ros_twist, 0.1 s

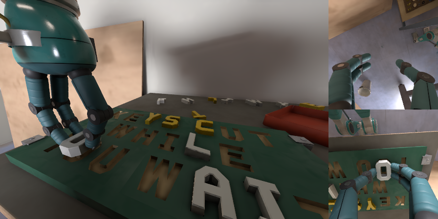R 273 195 43, 0 2 -100, 1 100 2, 29, tips 0 -22 145, 12 23 147, -12 24 146. L 252 636 152, 0 0 -100, -43 -90 0, 56, tips 0 37 145, 12 -35 147, -12 -36 146. Base. Camera 184 31 134, 88 32 -34, 34 -94 0

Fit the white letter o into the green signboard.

right_twist: {linear: {x: -0.002, y: -0.007, z: -0.024}, angular: {x: 0.00, y: 0.00, z: 0.00}}
right_gripper: {position: 0.014}
right_thumb: {thumb_x: 0.000, thumb_y: 0.000, thumb_z: 0.000}
right_index: {index_x: 0.000, index_y: 0.000, index_z: 0.000}
right_middle: {middle_x: 0.000, middle_y: 0.000, middle_z: 0.000}
left_twist: {linear: {x: 0.000, y: 0.000, z: 0.000}, angular: {x: 0.00, y: 0.00, z: 0.00}}
left_gripper: {position: 0.056}
left_thumb: {thumb_x: 0.000, thumb_y: 0.000, thumb_z: 0.000}
left_index: {index_x: 0.000, index_y: 0.000, index_z: 0.000}
left_middle: {middle_x: 0.000, middle_y: 0.000, middle_z: 0.000}
cmd_vel: {linear: {x: 0.000, y: 0.000}, angular: {z: 0.00}}
